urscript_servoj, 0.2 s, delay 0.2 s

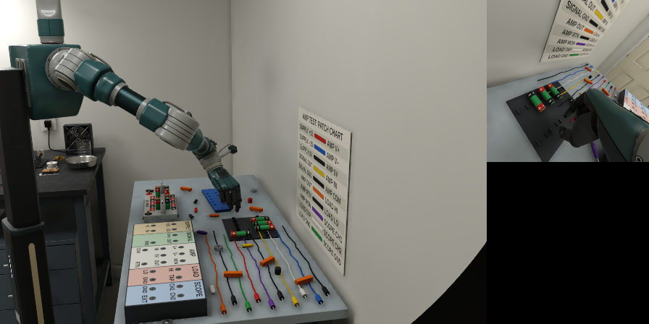R joints 47 51 -79 93 30 -98 146, 482 -346 67, 12 -8 -99, -8 -99 7, 11, tips 15 29 124, 15 65 125, 6 43 74, -10 40 66, -22 39 60. Torso joints 892. Base. Camera -447 -1554 627, 61 75 -26, 78 -63 -1
servoj([0.8178, 0.8905, -1.3874, 1.6228, 0.5308, -1.7040, 2.5475])
rq_move(226)
set_thumb([0.015, 0.029, 0.124])
set_index([0.015, 0.065, 0.125])
set_middle([0.006, 0.043, 0.074])
set_ring([-0.010, 0.040, 0.066])
set_little([-0.022, 0.039, 0.060])
set_torso([0.892])
set_base([0.000, 0.000, 0.0000])

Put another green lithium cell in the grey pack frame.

servoj([0.7926, 0.8894, -1.2713, 1.3799, 0.6292, -1.6246, 2.5986])
set_middle([0.006, 0.044, 0.074])
set_little([-0.021, 0.039, 0.059])
